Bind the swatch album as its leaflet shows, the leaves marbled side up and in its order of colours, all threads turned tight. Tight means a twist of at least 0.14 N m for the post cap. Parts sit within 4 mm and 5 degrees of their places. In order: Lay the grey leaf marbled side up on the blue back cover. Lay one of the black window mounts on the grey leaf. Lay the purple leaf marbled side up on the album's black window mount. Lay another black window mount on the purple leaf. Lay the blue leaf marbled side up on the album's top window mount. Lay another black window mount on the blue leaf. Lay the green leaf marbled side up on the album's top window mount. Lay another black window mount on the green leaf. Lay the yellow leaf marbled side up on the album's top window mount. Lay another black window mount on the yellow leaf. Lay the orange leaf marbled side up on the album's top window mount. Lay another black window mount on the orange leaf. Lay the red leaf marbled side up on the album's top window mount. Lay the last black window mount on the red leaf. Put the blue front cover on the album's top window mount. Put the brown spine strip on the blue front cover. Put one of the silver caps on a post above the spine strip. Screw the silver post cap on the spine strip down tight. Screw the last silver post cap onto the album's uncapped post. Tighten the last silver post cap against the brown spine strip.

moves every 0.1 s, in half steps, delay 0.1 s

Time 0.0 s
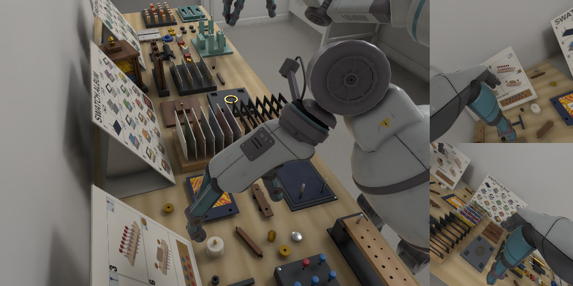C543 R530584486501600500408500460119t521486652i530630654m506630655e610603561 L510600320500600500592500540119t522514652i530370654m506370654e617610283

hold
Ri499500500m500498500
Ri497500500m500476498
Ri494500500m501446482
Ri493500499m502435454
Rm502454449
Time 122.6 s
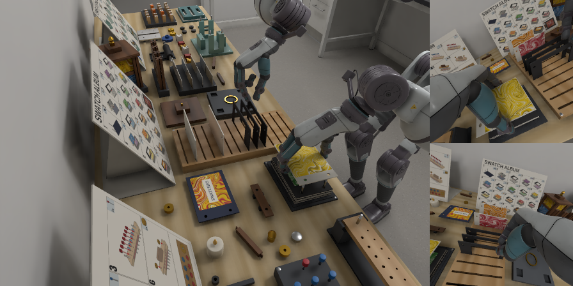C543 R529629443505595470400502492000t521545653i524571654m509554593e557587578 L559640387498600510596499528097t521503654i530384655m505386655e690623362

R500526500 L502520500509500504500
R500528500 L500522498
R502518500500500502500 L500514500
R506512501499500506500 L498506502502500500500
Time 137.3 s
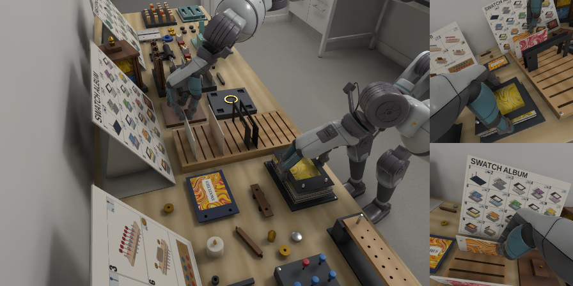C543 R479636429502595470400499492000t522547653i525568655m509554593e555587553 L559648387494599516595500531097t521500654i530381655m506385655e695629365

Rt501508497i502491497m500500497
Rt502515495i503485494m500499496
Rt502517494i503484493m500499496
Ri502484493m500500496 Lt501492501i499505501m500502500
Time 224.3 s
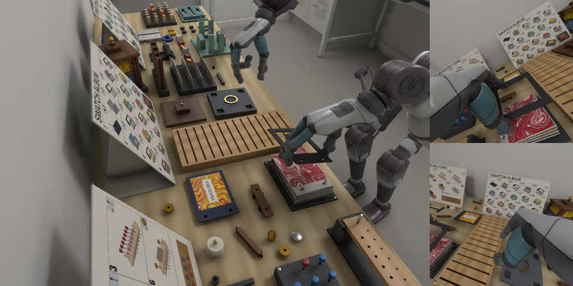C543 R528620456512591459404500472027t521525653i522591655m509554593e563585600 L558631380480598503593518532097t521501653i530382655m506385655e693637371

L517526485523504484500
L512540490519504485500
L507544493510502490500
L503536496501500494500
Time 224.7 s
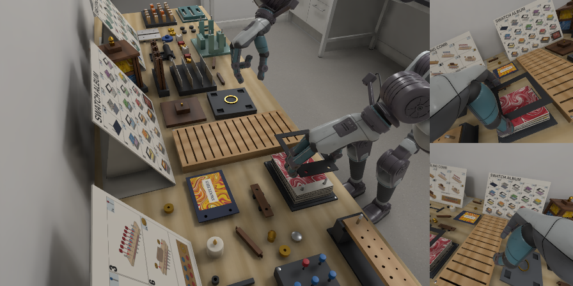C543 R528620456512591459404500472027t521525653i522591655m509554593e563585600 L562638378492598520595502531097t521501653i530382655m506385655e694637371

L500522500
L500510502
hold
hold
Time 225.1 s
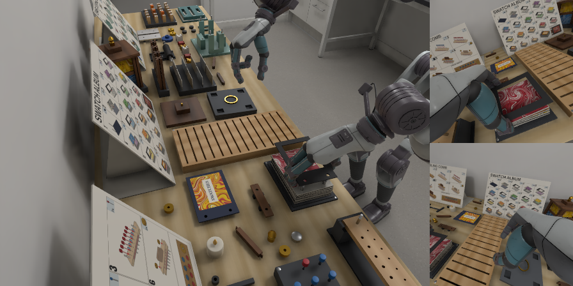C543 R528620456512591459404500472027t521525653i522591655m509554593e563585600 L562642378493598520595501531097t521501653i530382655m506385655e694638371

L500510500502500500500
L500516500
L500516500502500498500
L500510500
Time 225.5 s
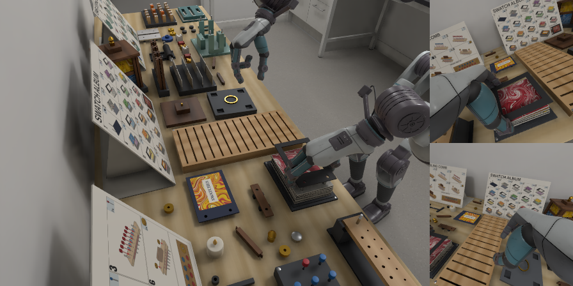C543 R528620456512591459404500472027t521525653i522591655m509554593e563585600 L562644378493598521595500531097t521501653i530382655m506385655e695639372

L498506500
Lt501492501i499505501
hold
L498506498i499506501m500499500
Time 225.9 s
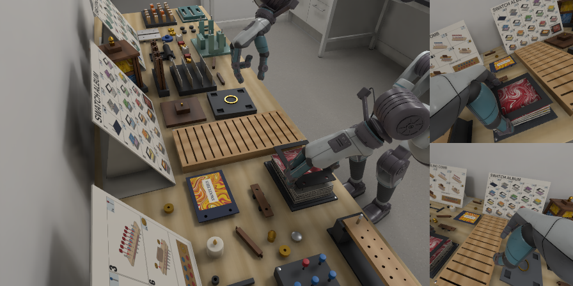C543 R528620456512591459404500472027t521525653i522591655m509554593e563585600 L562645378493598521595500531097t521501653i530381655m506386654e695639372

L500506498i499508501
L504506499t501492501
L504506501
L500506502
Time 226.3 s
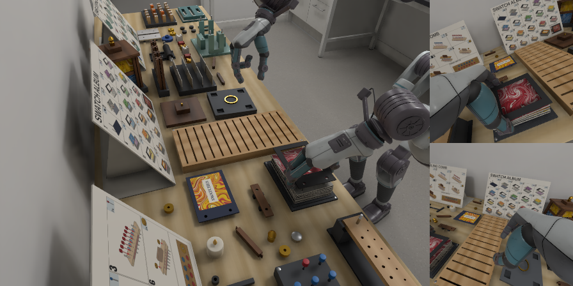C543 R528620456512591459404500472027t521525653i522591655m509554593e563585600 L562645378493598521595501531097t521501653i529382655m507385654e696639372

Lt501491501i500508501m499501501
L498508500
hold
Li500507501
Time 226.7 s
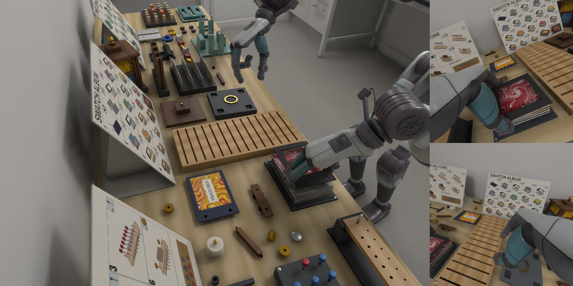C543 R528620456512591459404500472027t521525653i522591655m509554593e563585600 L562645378492598520595501531097t521501653i529382655m506385654e695639372

hold
hold
L500504500
L500500500t501492501i500506501
hold
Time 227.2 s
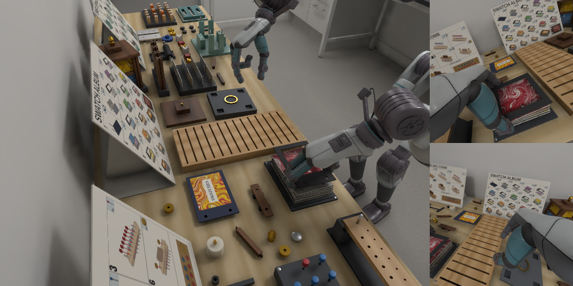C543 R528620456512591459404500472027t521525653i522591655m509554593e563585600 L562645378493598521595501531097t521501653i530382655m506385654e695639372

Li500508501
Lt501491501
hold
Lm500491500
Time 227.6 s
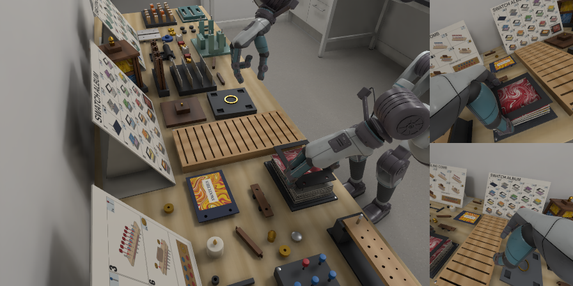C543 R528620456512591459404500472027t521525653i522591655m509554593e563585600 L562645378493598521595500531097t521501653i530382655m506385654e695639372

Lm500490499
Lm500490499
Lm500491499
Lm500495500
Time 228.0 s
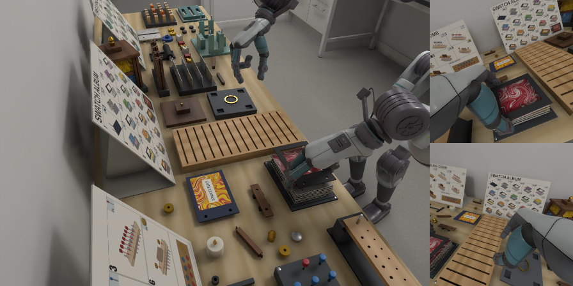C543 R528620456512591460404500472027t521525653i522591655m509554593e563585600 L562645378494598521595500531103t521501653i530382655m506373654e695639372

hold
Lm500500501
hold
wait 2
L500500498504500501500
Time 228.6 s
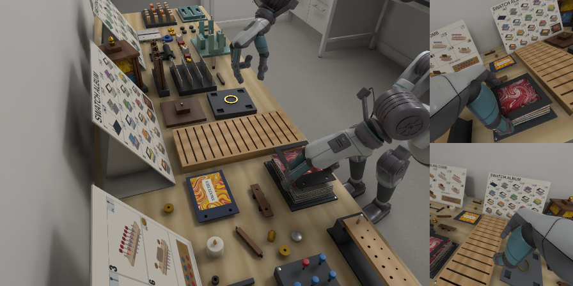C543 R528620456512591459404500472027t521525653i522591655m509554593e563585600 L562645378494598521595500531104t521501653i530382655m506371654e695639372

L500502498506500501500
hold
L498500500
L498500500
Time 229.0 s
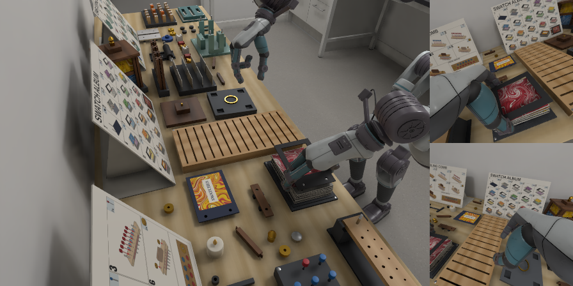C543 R528620456512591460404500472027t521525653i522591655m509554593e563585600 L562645377493597524595499531104t521501653i530382655m506371654e695639372

L500500498
L502500498
L504500501
hold
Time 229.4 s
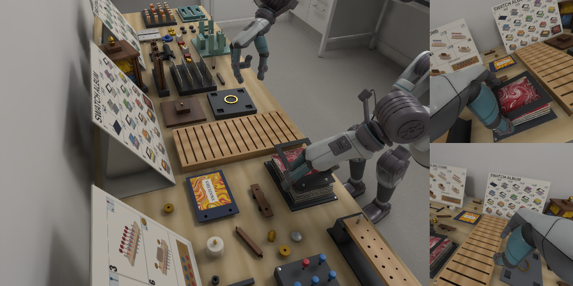C543 R528620456512591459404500472027t521525653i522591655m509554593e563585600 L562645377493597524595499531104t521501653i530382655m506371654e695639372

L500502502
L498504502
L498506500
hold
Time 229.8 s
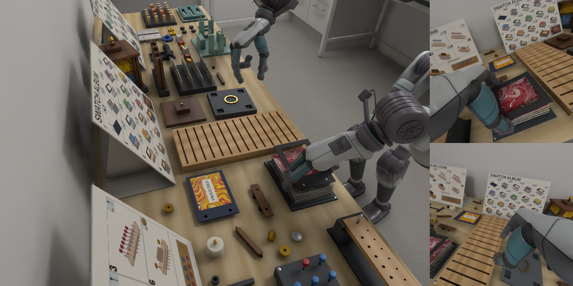C543 R528620456512591459404500472027t521525653i522591655m509554593e563585600 L562646378493597524595499531104t521501653i530382655m506371654e695640372

hold
hold
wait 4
Lt501493501i500507501
Lt500497500i500502500
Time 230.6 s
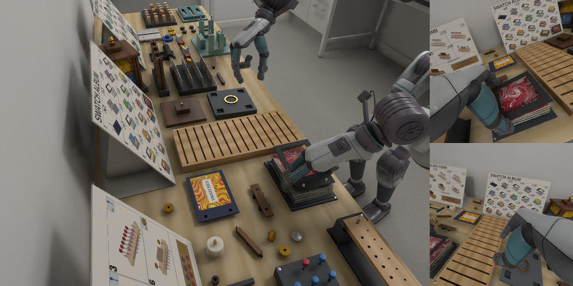C543 R528620456512591459404500472027t521525653i522591655m509554593e563585600 L562646377493597524595499531104t521501653i530382655m506371654e695640372

Lt500501500i500499500
Lm500499500
Lt500501500
Lt500501500i500499500m500498499
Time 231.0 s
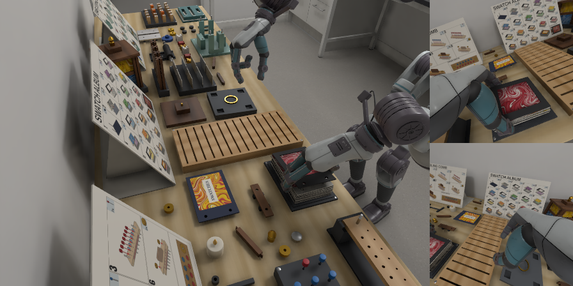C543 R528620456512591459404500472027t521525653i522591655m509554593e563585600 L562646377493597524595499531107t521503653i530380654m506370655e695640372

Lt500502500i500498500m500496498
Lt500508500i500496501m500493497
Lt500509499i500493499
Lm500498499
